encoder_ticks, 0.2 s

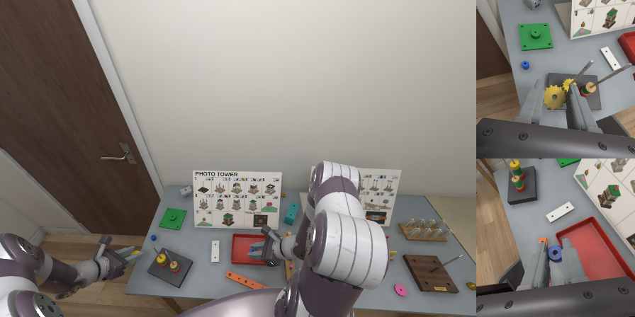R joints 35 17 73 101 103 45 -15, 306 -171 967, 41 56 -72, 80 -60 -1, 22. L joints 34 25 67 76 87 43 17, 427 253 970, 48 -50 -72, -72 -70 0, 34. Torso joints 861. Base. Head -17 43. Camera 21 -24 1743, 70 -21 -68, -29 -96 0
2446,2246,2877,3198,3219,2565,1873,22,2439,2330,2812,2918,3044,2543,2240,34,861,0,0,2048,1853,2539

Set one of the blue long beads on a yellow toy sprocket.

2287,2203,2843,3230,3269,2574,1943,13,2407,2225,2823,3023,3000,2555,2230,24,861,0,0,2048,1854,2539
